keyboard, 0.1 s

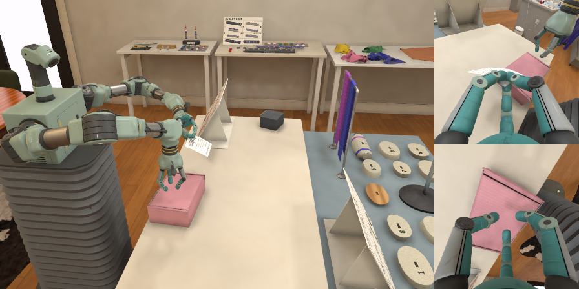R -195 785 1101, -5 100 1, -96 -5 27, 35, tips 0 -24 147, 23 13 147, -23 13 147. L -136 722 1382, 37 36 -85, -56 -64 -52, 0, tips 0 7 146, 7 -2 147, -7 -4 146. Base. Camera 942, -1 48 87, 100 2 0

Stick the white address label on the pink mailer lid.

R> d14 r1 w3 e3 l1 x10 thumb 0 1 0 index -1 -1 0 middle 1 -1 0 L> a12 f9 s18 k2 q1 j1
